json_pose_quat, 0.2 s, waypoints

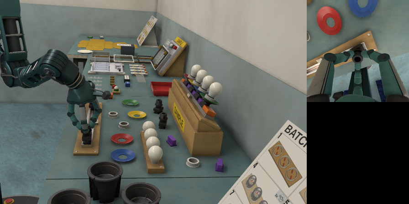R 403 -153 875, 11 3 -99, -73 -68 -10, 22, tips 0 -20 152, 16 9 151, -17 10 151. Base. Camera 630 -1074 1318, -1 94 -34, 100 4 7
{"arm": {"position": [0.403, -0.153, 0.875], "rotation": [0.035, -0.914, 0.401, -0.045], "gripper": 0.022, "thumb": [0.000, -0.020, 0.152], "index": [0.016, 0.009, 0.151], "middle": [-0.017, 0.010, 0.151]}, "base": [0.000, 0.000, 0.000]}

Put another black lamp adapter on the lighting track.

{"arm": {"position": [0.401, -0.155, 0.875], "gripper": 0.007, "thumb": [0.000, -0.002, 0.143], "index": [-0.006, -0.002, 0.138], "middle": [0.006, -0.002, 0.137]}}
